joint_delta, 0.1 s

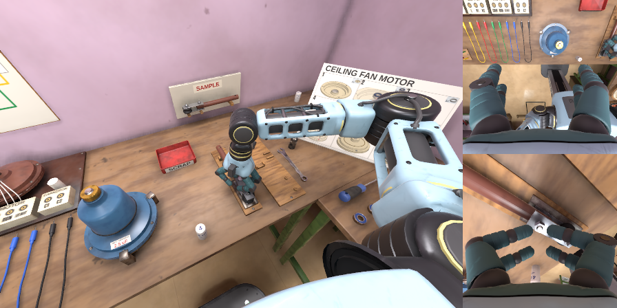R joints 92 57 -101 120 91 -79 -152, 396 -180 43, -5 7 -100, -82 -57 0, 17, tips 19 -16 109, 19 17 109, -19 17 109, -19 -16 109. L joints 161 31 -130 71 -38 115 -60, 412 240 459, 0 0 -100, 0 -100 0, 112, tips 19 66 131, 19 -66 131, -19 -66 131, -19 66 131. Torso joints 619. Base. Head -25 47. Camera 125 -34 518, 62 -29 -73, -42 -91 0

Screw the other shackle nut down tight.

R500500500500500500501491t500505500i500495500m500495500r500505500 B500500500
